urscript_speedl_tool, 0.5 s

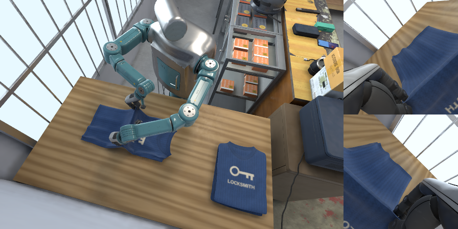R -185 931 562, 11 99 -2, -97 11 22, 3, tips 15 30 124, 21 48 125, 4 49 126. L -234 931 341, 11 99 -2, 97 -11 -22, 1, tips 14 -33 124, 21 -49 125, 3 -49 125. Base. Camera 1045, 4 87 49, 100 -4 0

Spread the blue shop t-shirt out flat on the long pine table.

speedl(in_tool([0.003, -0.053, -0.086, 0.07, -0.01, -0.09]), a=5) # right
rq_move(255) # right
set_thumb([0.000, 0.000, 0.000]) # right
set_index([0.000, 0.000, 0.000]) # right
set_middle([0.000, -0.003, -0.001]) # right
speedl(in_tool([-0.002, 0.071, -0.084, -0.08, 0.01, -0.08]), a=5) # left
rq_move(255) # left
set_thumb([0.000, 0.000, 0.000]) # left
set_index([0.000, 0.000, 0.000]) # left
set_middle([0.000, 0.000, 0.000]) # left
set_base([0.000, 0.000, 0.000])
